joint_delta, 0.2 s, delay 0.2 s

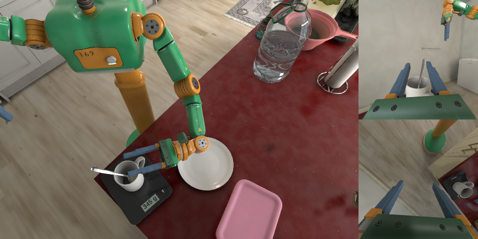R joints 149 47 -129 85 -54 102 -151, 347 -253 299, 0 0 -100, 0 100 0, 80. L joints 32 28 -22 48 -39 80 -102, 452 89 167, 29 -93 21, -96 -28 8, 44. Torso joints 881. Camera 662 242 755, -51 0 -86, 6 100 -4

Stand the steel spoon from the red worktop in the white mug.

R499499500499500500500500 L467598543553545547558500
